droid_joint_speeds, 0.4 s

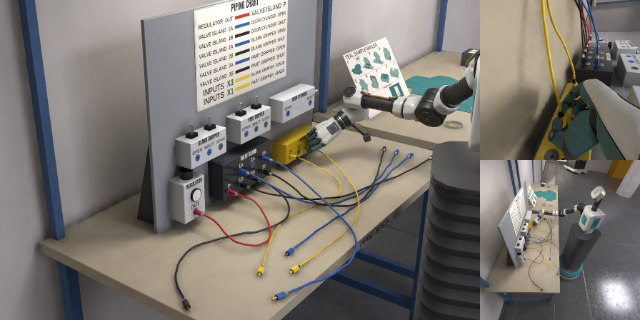R joints 29 39 52 88 -62 -134, 568 -485 48, 72 -14 -67, 20 98 0, 1, tips 21 36 106, 19 59 108, 7 45 63, -10 43 56, -22 42 51. Torso joints 414. Base. Camera 176 1663 963, 27 -88 -40, -96 -29 -1

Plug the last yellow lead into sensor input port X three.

[0.18, -0.03, -0.26, -0.02, -0.09, -0.17, 1.00, -0.003, -0.002, 0.001, 0.000, 0.000, 0.000, 0.000, 0.000, 0.000, 0.000, 0.000, 0.000, -0.001, 0.000, -0.003, 0.000, 0.000, 0.000, 0.000]
